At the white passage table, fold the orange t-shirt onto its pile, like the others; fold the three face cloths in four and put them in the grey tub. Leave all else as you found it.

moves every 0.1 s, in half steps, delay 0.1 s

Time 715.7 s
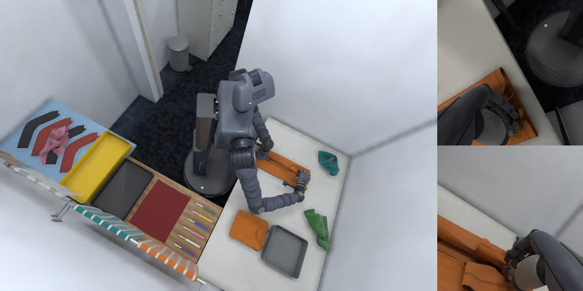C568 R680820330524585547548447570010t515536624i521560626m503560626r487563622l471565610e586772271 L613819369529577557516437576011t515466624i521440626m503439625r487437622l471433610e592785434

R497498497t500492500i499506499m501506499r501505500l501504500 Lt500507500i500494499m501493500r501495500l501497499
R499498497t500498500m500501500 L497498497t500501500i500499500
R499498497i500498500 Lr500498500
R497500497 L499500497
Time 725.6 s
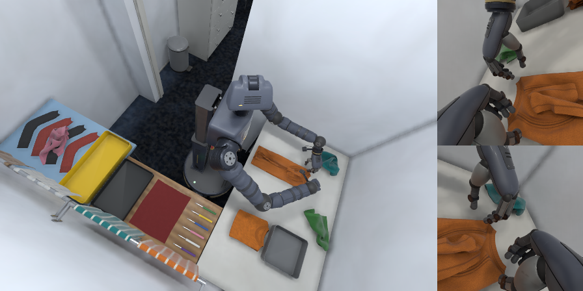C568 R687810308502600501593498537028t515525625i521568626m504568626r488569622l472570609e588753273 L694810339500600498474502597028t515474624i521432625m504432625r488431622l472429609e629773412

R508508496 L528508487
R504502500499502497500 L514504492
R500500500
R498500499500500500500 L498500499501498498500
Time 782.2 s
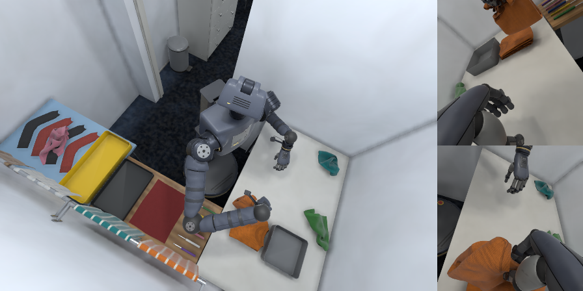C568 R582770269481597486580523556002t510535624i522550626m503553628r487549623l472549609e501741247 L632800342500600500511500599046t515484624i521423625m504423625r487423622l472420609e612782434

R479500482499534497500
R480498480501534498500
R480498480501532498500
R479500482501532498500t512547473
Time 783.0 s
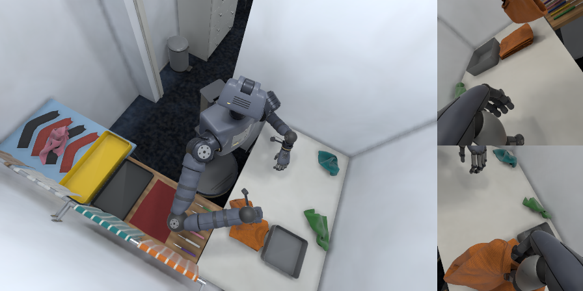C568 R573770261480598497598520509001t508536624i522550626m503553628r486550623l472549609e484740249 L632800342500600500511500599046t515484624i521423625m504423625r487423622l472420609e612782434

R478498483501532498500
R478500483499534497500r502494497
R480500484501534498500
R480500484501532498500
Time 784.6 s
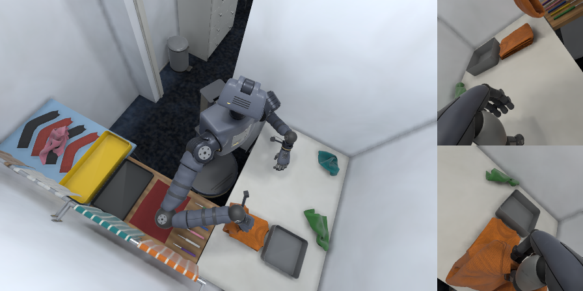C568 R564770254484598507590518460001t508536624i521550625m502553628r487547621l472549609e471736253 L632800342500600500511500599046t515484624i521423625m504423625r487423622l472420609e612782434

hold
hold
hold
hold
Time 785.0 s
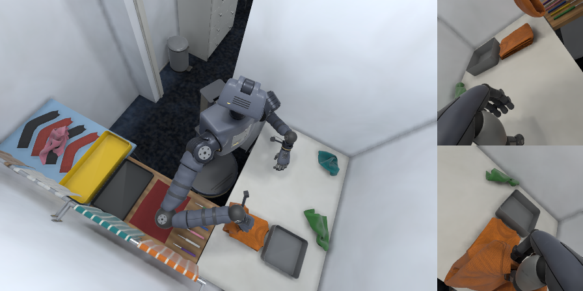C568 R564770254484598507590518460001t508536624i521550625m502553628r487547621l472549609e471736253 L632800342500600500511500599046t515484624i521423625m504423625r487423622l472420609e612782434

hold
hold
hold
hold
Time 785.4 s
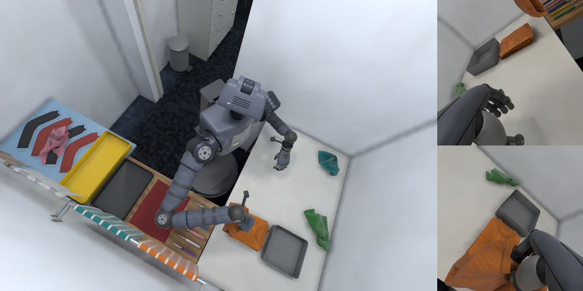C568 R564770254484598507590518460001t508536624i521550625m502553628r487547621l472549609e471736253 L632800342500600500511500599046t515484624i521423625m504423625r487423622l472420609e612782434

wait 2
R503500497500502500500
R507502494500506500500
R510506491500508500500
R513508488500508500500
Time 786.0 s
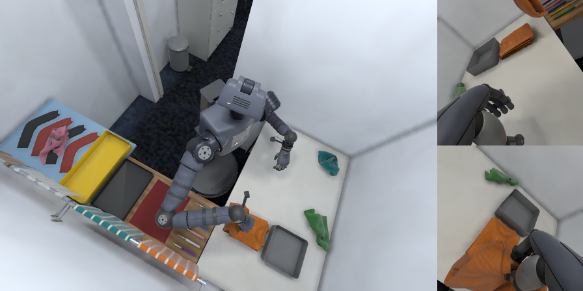C568 R564771253484598507589518458001t508536624i521550625m502553628r487547621l472549609e472737253 L632800342500600500511500599046t515484624i521423625m504423625r487423622l472420609e612782434

R518508485500510500500
R520510482500514500500
R520512482498516499500
R519514484498516499500
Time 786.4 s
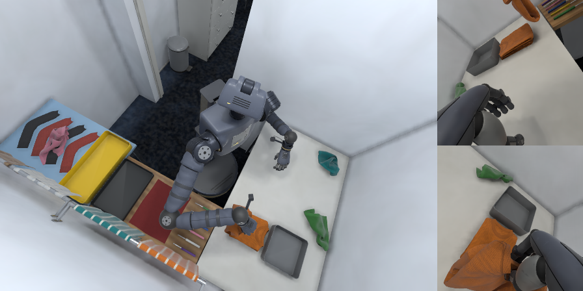C568 R568773250485598509585518451001t507536624i521550625m502553628r487547621l472549609e476739252 L632800342500600500511500599046t515484624i521423625m504423625r487423622l472420609e612782434

R517516487500518500500
R514520490500518500500
R511524493500512500500
R507526494
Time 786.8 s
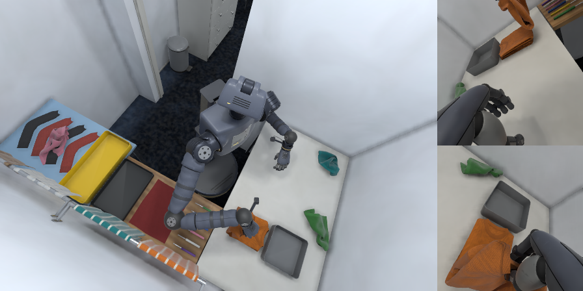C568 R572777247486598510578517440001t507536624i521549625m502553628r487547621l472549609e481742251 L632800342500600500511500599046t515484624i521423625m504423625r487423622l472420609e612782434

R505524498
R503522499
R503516499
R500510500
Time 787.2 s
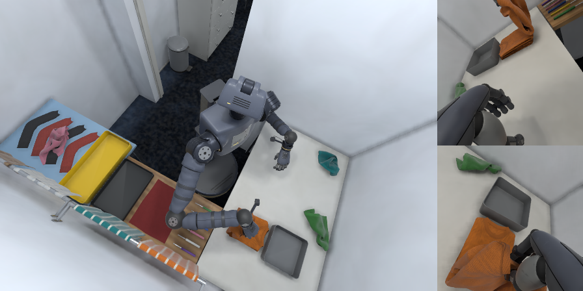C568 R573782246486598511577518439001t507536624i521549625m502553628r487547621l472549609e481745252 L632800342500600500511500599046t515484624i521423625m504423625r487423622l472420609e612782434

R500506500
hold
hold
hold
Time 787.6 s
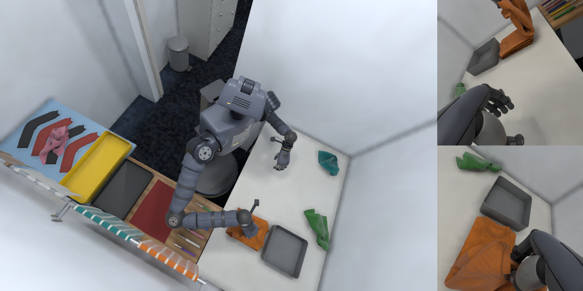C568 R573784246486598511577517439001t507536624i521549625m502553628r487547621l472549609e481745253 L632800342500600500511500599046t515484624i521423625m504423625r487423622l472420609e612782434

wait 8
R505500498500498500500
R510502495
R517506494500496500500
R522510491500494500500
R526512488500494500500
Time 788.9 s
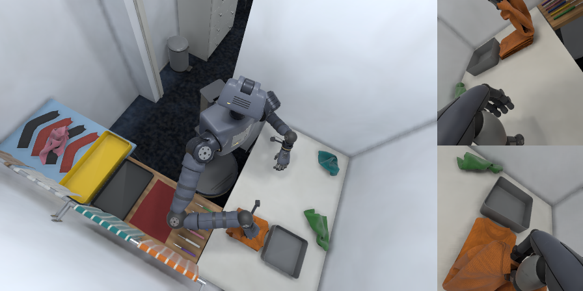C568 R576784245486598510579518441001t507536624i521549625m502553628r487547621l472549609e483746252 L632800342500600500511500599046t515484624i521423625m504423625r487423622l472420609e612782434

R528514487500492500500
R530518488498492499500
R530520488499492497500
R528520489499492497500
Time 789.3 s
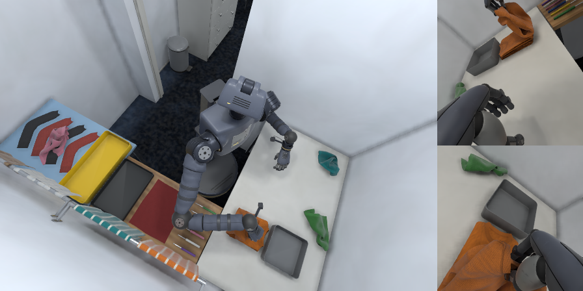C568 R582788242485598509582517445001t507536624i521549625m502553628r487546621l472549609e489748252 L632800342500600500511500599046t515484624i521423625m504423625r487423622l472420609e612782434

R526522488499492497500
R526524488499492497500
R525524490499492497500
R522526491497492497500
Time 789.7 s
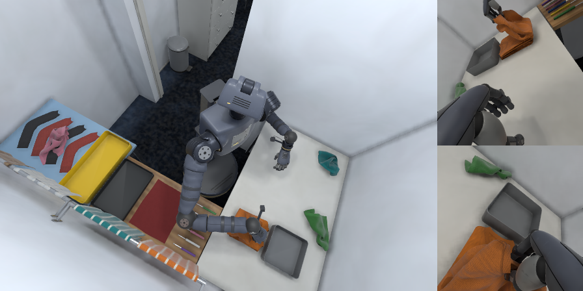C568 R588793239486599508586516451001t507536624i521550625m502553628r487546621l472549609e494750252 L632800342500600500511500599046t515484624i521423625m504423625r487423622l472420609e612782434

R522528491497492497500
R522528491497494497500
R520526492500496496500e514506503
R517526494500496496500e510504502
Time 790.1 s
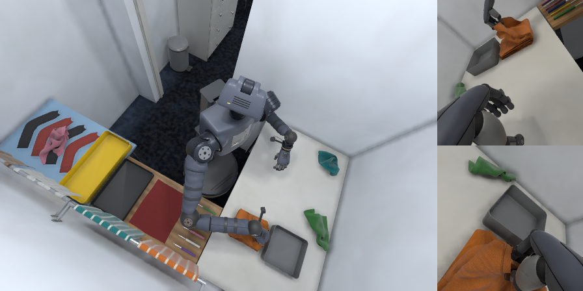C568 R593799237488599506589513455001t508536624i521550625m502553628r487546621l472549609e497753253 L632800342500600500511500599046t515484624i521423625m504423625r487423622l472420609e612782434

R515522495497496497500
R510518497497496497500
R507512498499496497500
hold
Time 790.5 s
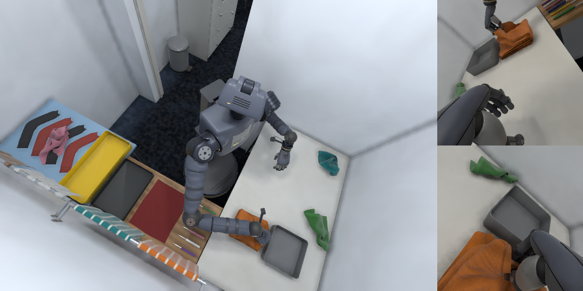C568 R596804236490599504590511458001t508536624i521550625m502553628r487546621l472549609e499754254 L632800342500600500511500599046t515484624i521423625m504423625r487423622l472420609e612782434

R501500498
hold
hold
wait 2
R502504501501500503500
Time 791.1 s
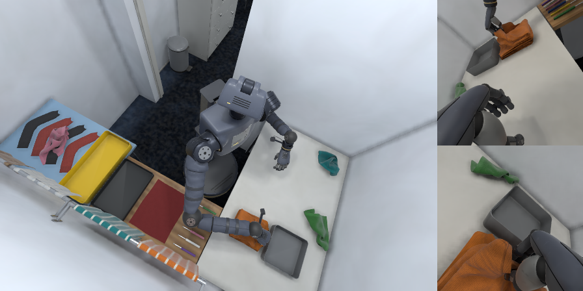C568 R597805236491599504591510459001t508536624i521550625m502553628r487546621l472549609e500754254 L632800342500600500511500599046t515484624i521423625m504423625r487423622l472420609e612782434

R503506499
R505510498502500505500
R507514498504500508500
R509516499505500508500
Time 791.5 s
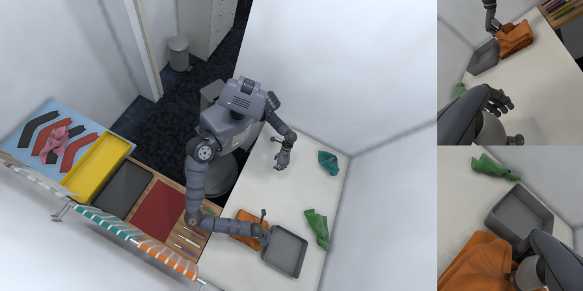C568 R597806235487599506590514459001t508536624i521550625m502553628r487546621l472549609e502754254 L632800342500600500511500599046t515484624i521423625m504423625r487423622l472420609e612782434

R508520496505500510500
R510520495505500510500
R510518497505500510500
R507516498503500510500
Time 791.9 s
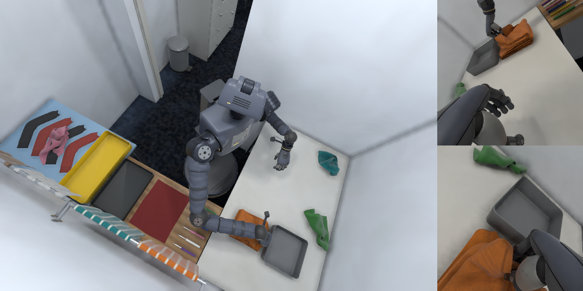C568 R599811235480597510589522460001t508536624i521550625m502553628r487546621l472549609e508755254 L632800342500600500511500599046t515484624i521423625m504423625r487423622l472420609e612782434

R505516498503500510500
R505514498
R504510500501500503500
R500508500501500503500
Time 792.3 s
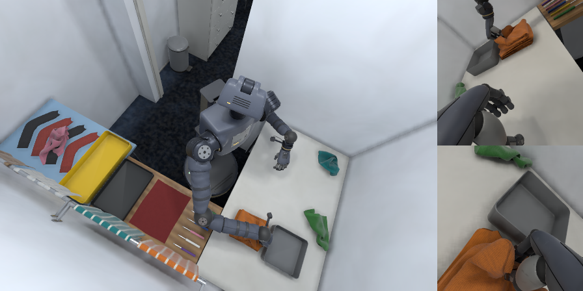C568 R601813234474596511587528460001t508536624i521550625m502553628r487546621l472549609e513755255 L632800342500600500511500599046t515484624i521423625m504423625r487423622l472420609e612782434

hold
R500508500
hold
hold
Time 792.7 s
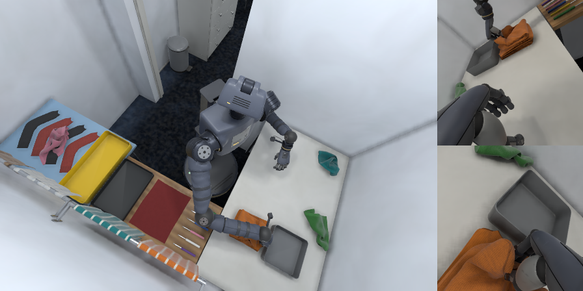C568 R601813234473596511587529461001t508536624i521550625m502553628r487546621l472549609e514754255 L632800342500600500511500599046t515484624i521423625m504423625r487423622l472420609e612782434

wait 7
R500506500501500498500t513542478i497478488m503484491r501499499l499503500
R503506499t509520492i499499498m501501497r499512501l498512502
R503508499500500496500t508491500i500519501m501513498r499526502l499524501
R503506499t508480501i499523500m503521498r500525501l501524500
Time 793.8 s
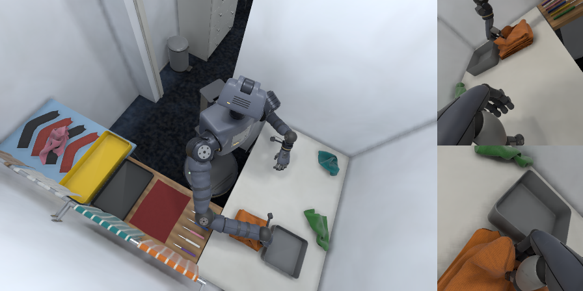C568 R601813234474596511587529461003t508537623i521554626m502557627r487553621l471557611e515755255 L632800342500600500511500599046t515484624i521423625m504423625r487423622l472420609e612782434

R503504499500500496500t507476501i499522498m502519498
R504506500498500495500t504480500i499521498m502518499r501511499l502509499
R503506499t502487499i500516498m502514499
R503506497499500497500i500513499m501507500r500504500l500503499
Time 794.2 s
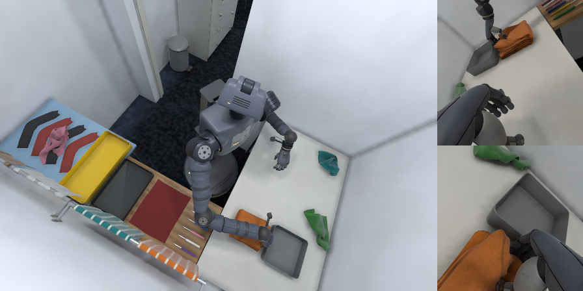C568 R602814234477597510588525460050t517513624i520577624m504578624r487576622l473578610e514755255 L632800342500600500511500599046t515484624i521423625m504423625r487423622l472420609e612782434

R503506497499500497500t500501500i501506501m500504501r500498500l500499499
R503506499499500497500t499519500i500493502m499496501
R501506498499500497500t501536494i500483500m499491500l500498500
R501506498499500497500t503546485i500475497m500487498
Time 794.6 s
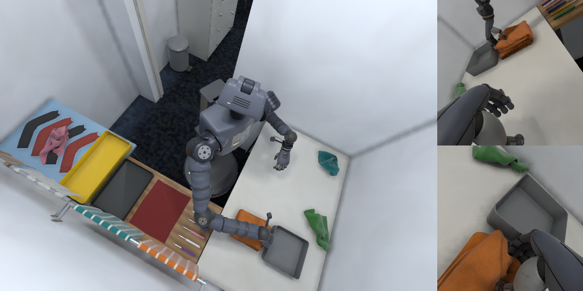C568 R603814233479597509589522460045t516520624i521579625m505580625r487576622l473578609e513756255 L632800342500600500511500599046t515484624i521423625m504423625r487423622l472420609e612782434

R503504497499500497500i500479496m500488498r500496500l500496500
R505502498499500497500t501513495i500489498m500491499r500492500l500492500
R504502500499500497500t500499502i500494499r500491500l500491500
R503502499499502497500t499493505i500497500m500498501r500493500l500493500
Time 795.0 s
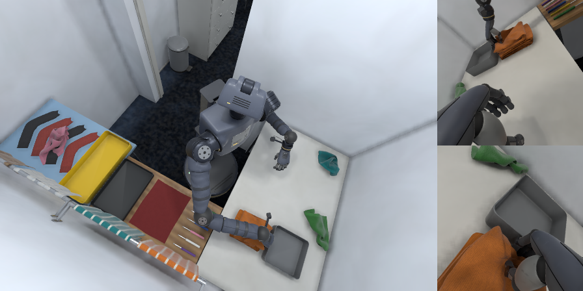C568 R604814233481598508589520460002t517548616i521564624m504567623r487570622l473572609e513756255 L632800342500600500511500599046t515484624i521423625m504423625r487423622l472420609e612782434

Rt499491505i500498500r500494500l500495500
Rt499491504i500500501l500496500
Rt499492504i500501501m500500501r500497500
Rt499492503
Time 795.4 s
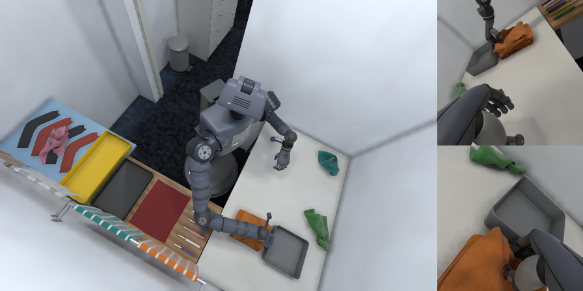C568 R604814233482598508589519459008t516541621i521563624m504566624r487563622l473565609e513756256 L632800342500600500511500599046t515484624i521423625m504423625r487423622l472420609e612782434

Ri500501500r500498500l500499500
Rr500498500l500498500
Rt500495502
Ri500501501
Rt500495502
hold
Rr500499500
Rm500499500l500499500
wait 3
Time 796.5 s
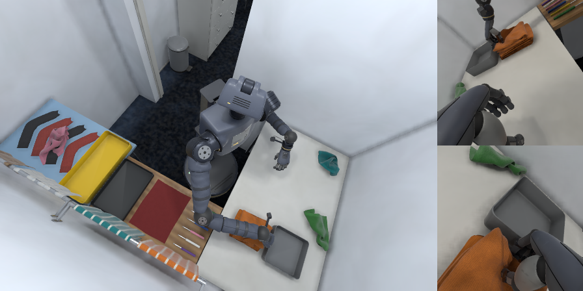C568 R604814233482598508589519459014t516535623i521564625m504565625r487560622l473561609e513756256 L632800342500600500511500599046t515484624i521423625m504423625r487423622l472420609e612782434

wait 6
R498498499499500497500
R497490501
R496478500499500497500r500499500
R497468501498500495500t500499500
R497460501498500495500
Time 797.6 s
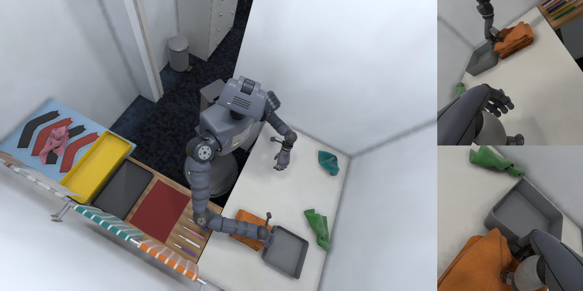C568 R604812233484598507590518459016t515533624i521564625m504565625r487560622l473561609e511756255 L632800342500600500511500599046t515484624i521423625m504423625r487423622l472420609e612782434

R495456502498498495500
R493454508497498490500
R488458515496498488500t500494500i500502500m500502500r500508500l500508500
R483462522493496489500t500485500i500511500m500511500r500516500l499515500
